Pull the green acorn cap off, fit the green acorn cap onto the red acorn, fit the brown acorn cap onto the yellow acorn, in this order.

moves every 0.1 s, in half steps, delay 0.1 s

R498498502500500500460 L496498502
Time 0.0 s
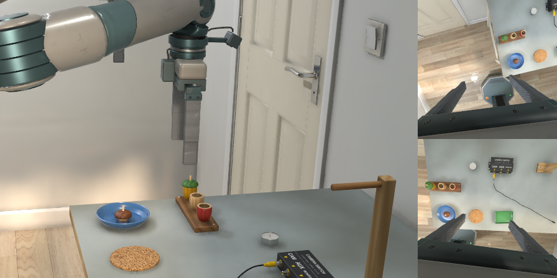C518 R491601550500600500517500401128e428546492 L448580660500600500517500401128e405528732

R498502518500510500460
R500512542500526500460
R500524576500540500468
R505534604500546500500
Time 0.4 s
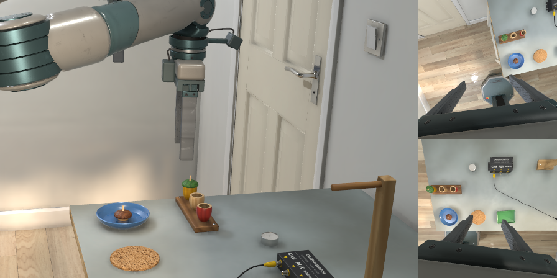C518 R491602553500600500509500400070e430546494 L448580660500600500517500402128e405528732

R504540624500548500500
R505540630500548500500
R503542630500548498500e550506596
R503542630500546498500
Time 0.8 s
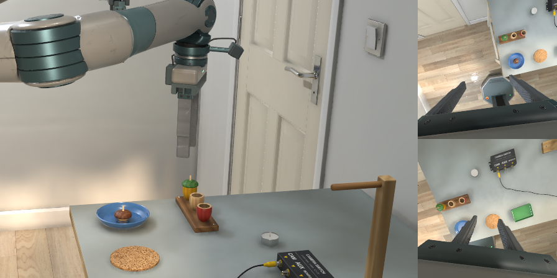C518 R492609574499600500480500402061e438548506 L448580660500600500517500402128e405528732

R505540630500546498500
R505540630502548500500
R505542628502548500500
R505544630502548498500
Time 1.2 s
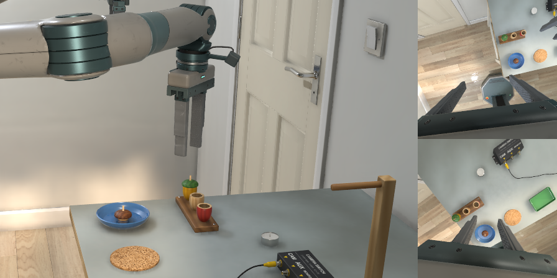C518 R493617596499600499453499412061e445549524 L448580660500600500517500401128e405527732

R505544628500548498500
R505546628500548498500
R504554622500548498500
R504566614502546498500
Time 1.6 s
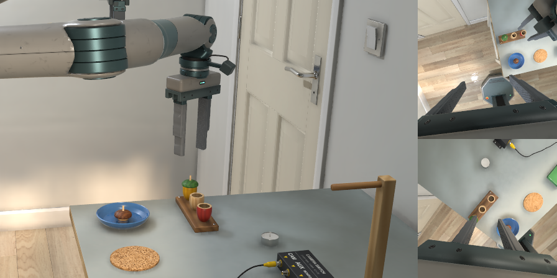C518 R495625619499600499429499429061e450553544 L448580660500600500517500402128e405527732

R503574588502546498500e504542592
R501572556502546498500
R500552526502538498500
R499528508
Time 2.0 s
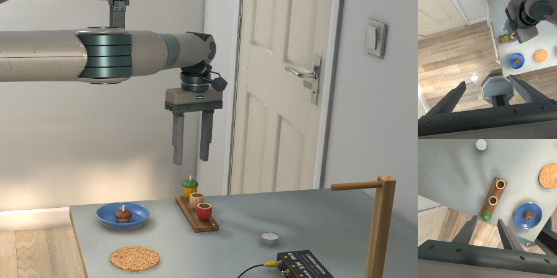C518 R495637634499600499413499451061e451559560 L448581661500600500517500401128e405528732

L498498496
hold
R498498498500500500500
hold
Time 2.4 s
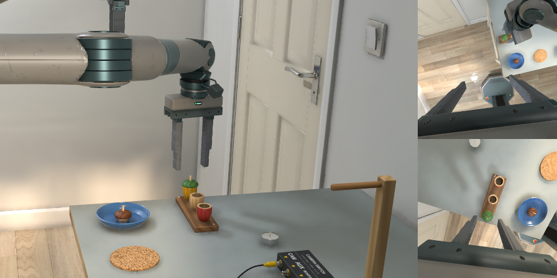C518 R495640634500600500410500457061e451561562 L448580660500600500517500402128e405528732

hold
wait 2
R498496498
R496494496
hold
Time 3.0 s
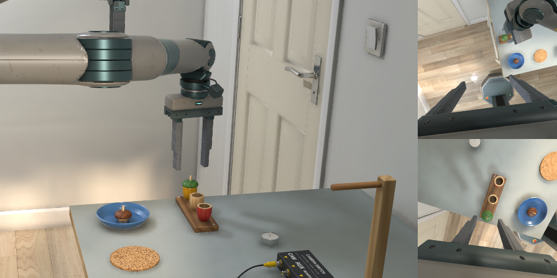C518 R495640634500600500410500457061e451561562 L448580660500600500517500402128e405528732

hold
hold
R498504498
R500530498
R500560498
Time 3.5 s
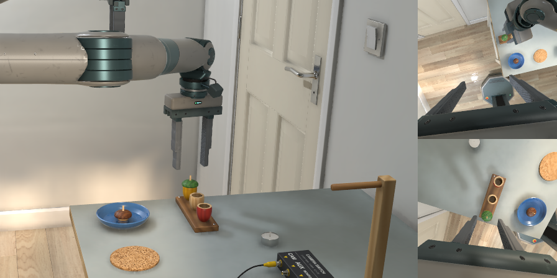C518 R495640634500600500410500457061e451561561 L448580660500600500517500401128e405528732

R500572500
R498562500
R498534500
R498514498
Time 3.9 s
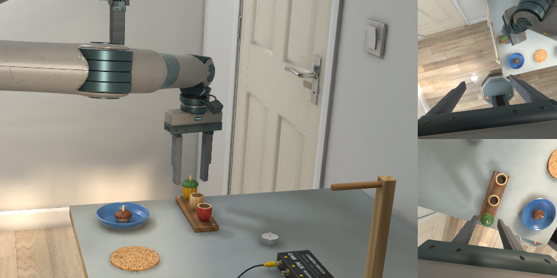C518 R495650634499600500410499457061e451567562 L448581660500600500517500401128e405528732

hold
R498498498500500498460
R498498498500500500460
R498498498500500500460
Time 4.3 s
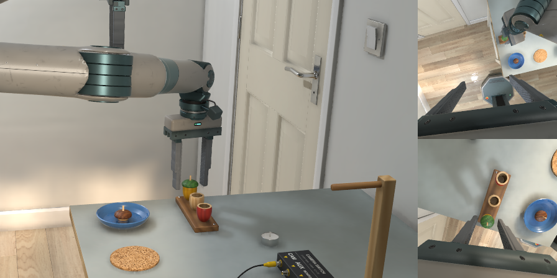C518 R495652634500600500410500457059e451569562 L448580660500600500517500401128e405528732

R498498498500500500490
R498498498500500500490
R498498498500500500490
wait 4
R498492498
R498488498
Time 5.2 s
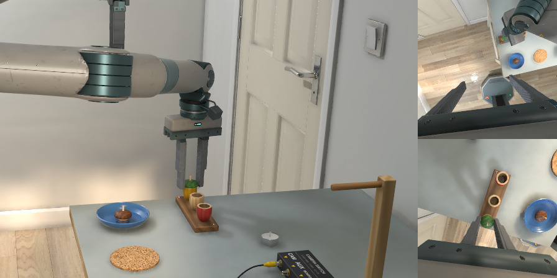C518 R495652634500600500410500457038e451569563 L448580660500600500517500402128e405528732

R498480498
R498472498
R499460492
R502456482
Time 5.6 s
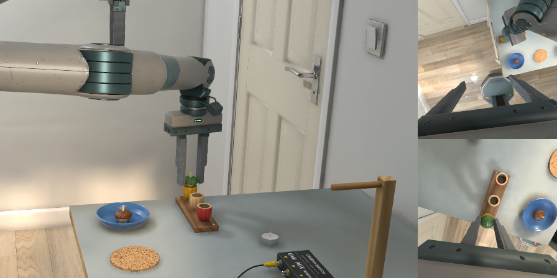C518 R495649634500600500410500457038e451567562 L448580660500600500517500401128e405528732

R512464451
R519476420
R525488397
R527496391
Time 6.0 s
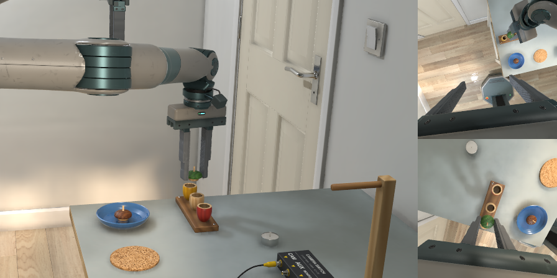C518 R498644625500600500410500457038e451564556 L448580660500600500517500401128e405528732

R527506391
R524514400
R516524428
R509528461
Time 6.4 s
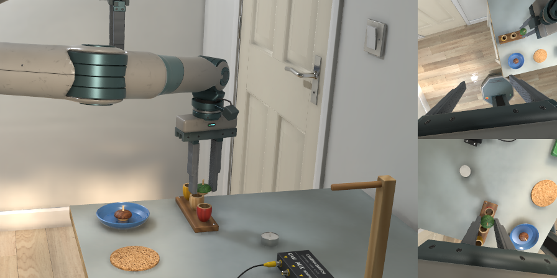C518 R503645607500600500410500457038e451564542 L448580660500600500517500402128e405528732

R503522486
hold
R496502500
hold
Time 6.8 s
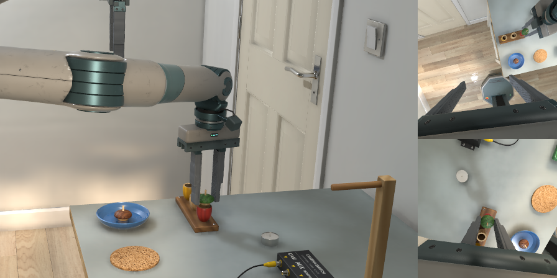C518 R504649604500600500410500457038e450567539 L448581660500600500517500402128e405528732

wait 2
R498498500
hold
R498498502
hold
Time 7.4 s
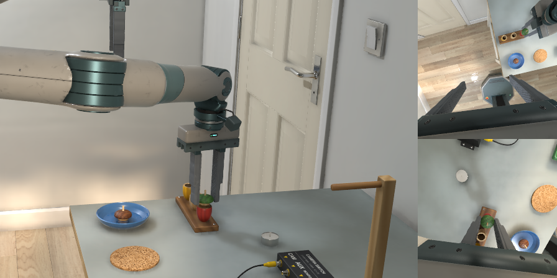C518 R504649604500600500410500457038e450567539 L448580660500600500517500401128e405528732

hold
hold
R498502500
R498506498
R498510498
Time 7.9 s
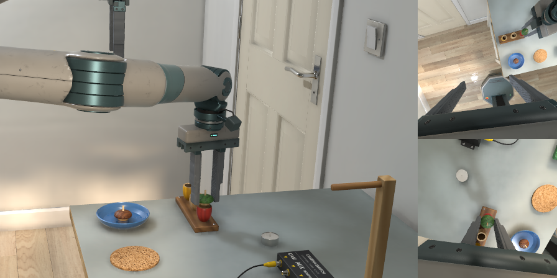C518 R504649604500600500410500457038e450567539 L448580660500600500517500402128e405528732

R498510498
R498510500
R498510500
R498514500
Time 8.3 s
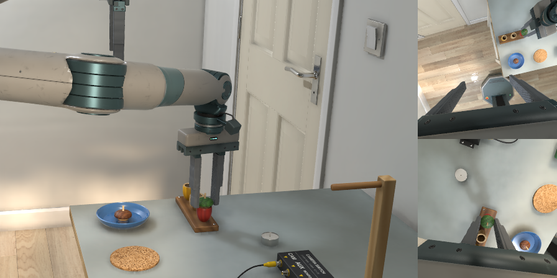C518 R504651604500600500410500457038e450568539 L448580660500600500517500402128e405528732

R498516500
hold
R498508500
hold
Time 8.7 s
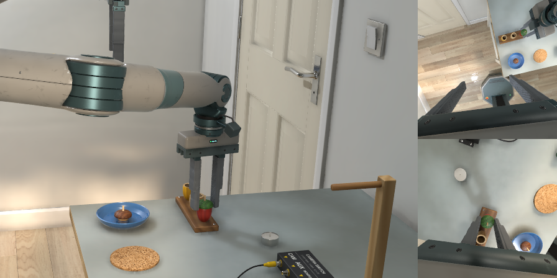C518 R504652604500600500410500457038e450569540 L448580660500600500517500401128e405528732

hold
R498506500500500500510
R498502500500500500522
hold
R498488498
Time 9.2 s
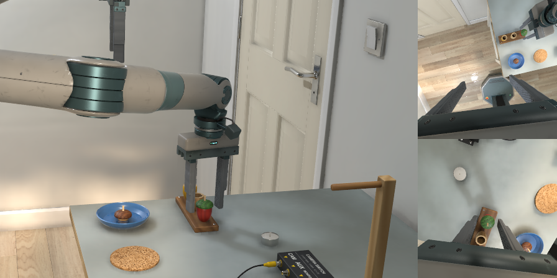C518 R504653604499600500410499457060e450569540 L448581660500600500517500402128e405528732

R496466498
R492442499e502466496
R464428503 L498498500
R428434506
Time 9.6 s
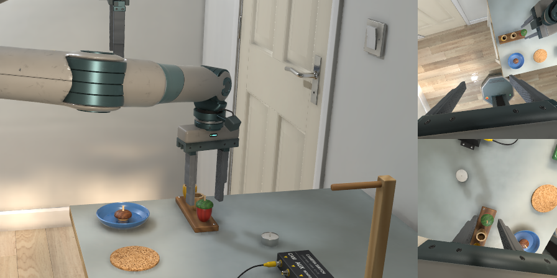C518 R503647604500600500410500457060e450567539 L448580660500600500517500401128e405527732

R390456509
R370478509
R360492510
R359502512e491494469
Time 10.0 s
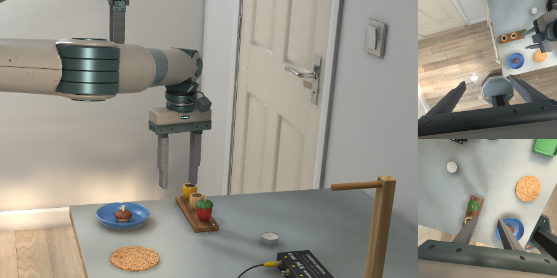C518 R485640606501600500410501457060e448560531 L448580660500600500517500401128e405527732

R362518512e494498480
R372536511e497510488
R406552508e502528498
R442556503
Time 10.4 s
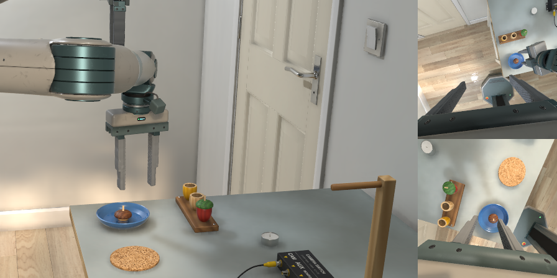C518 R463644608501600500410501457060e447559526 L448580660500600500517500402128e405528732

R474542502
R488524501
hold
hold
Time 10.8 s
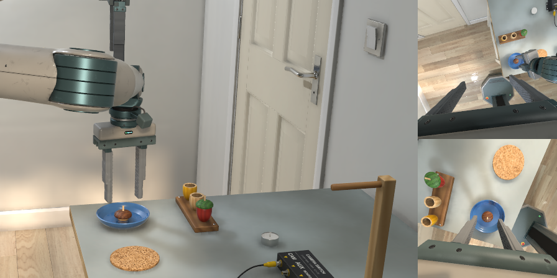C518 R458651608500600500410500457060e447563526 L448581660500600500517500401128e406527732

hold
R498526498 Le501510494
R498552500
R498566498
R498552500
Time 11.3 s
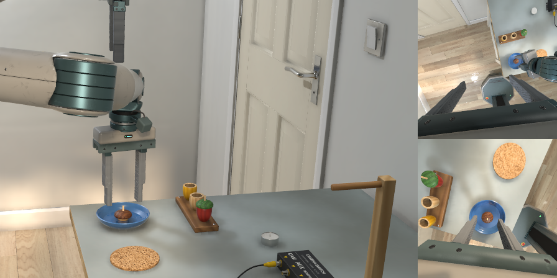C518 R458655608499600500410499457060e447567526 L448581660500600500517500402128e405528732

R498530500
hold
hold
R498500500500500498460
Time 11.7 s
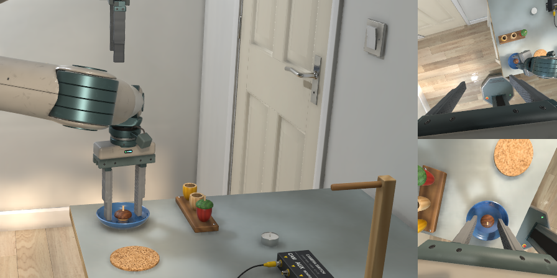C518 R458662608499600500410499457060e447571527 L448580660500600500517500401128e405527732

R498500498500500498460
R498498498500500500460
R498498498500500500490
R498498500500500500490
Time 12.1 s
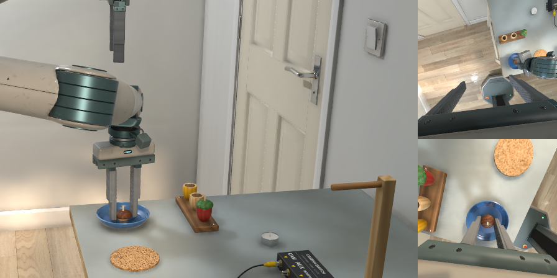C518 R458662608500600500410500457038e447571527 L448580660500600500517500401128e405528732

R498498500500500500490
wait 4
R498478500
R500454502
R509422507
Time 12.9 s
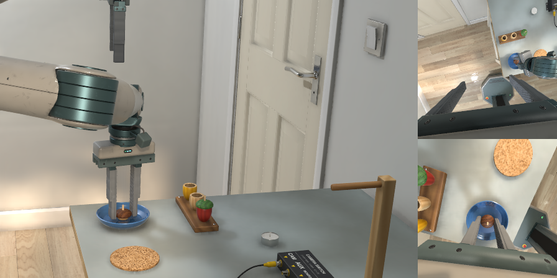C518 R458660608500600500410500457038e447571527 L448580660500600500517500402128e405528732

R521406516
R547414534
R570438550e513464559
R588468565e517486581
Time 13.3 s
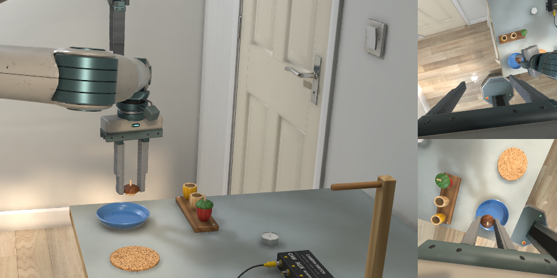C518 R463646611500600500410500457038e448563528 L448580660500600500517500402128e405528732

R596484570
R598494572
R598500570
R598506568
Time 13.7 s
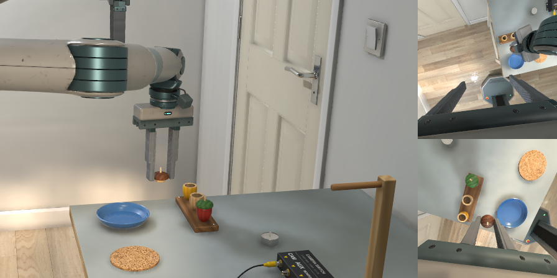C518 R480643623498600499410498457038e451562543 L448580660500600500517500402128e405527732

R592514565
R564526547
R534534525
R513526507
